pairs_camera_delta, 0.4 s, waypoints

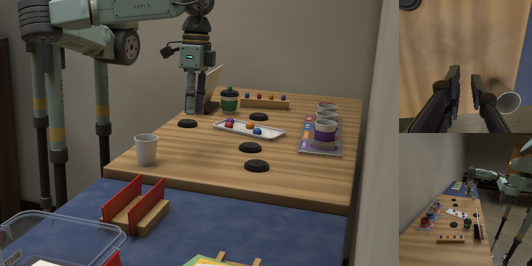R -17 -62 1260, -5 98 19, -29 17 -94, 15. Base. Camera 445, 3 -95 -30

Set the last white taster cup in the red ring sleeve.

position x=-91 y=+28 z=-37 rotation rx=+0.2 ry=-0.1 rz=+0.4 | base forward=+0 left=+0 turn_left=+0.0
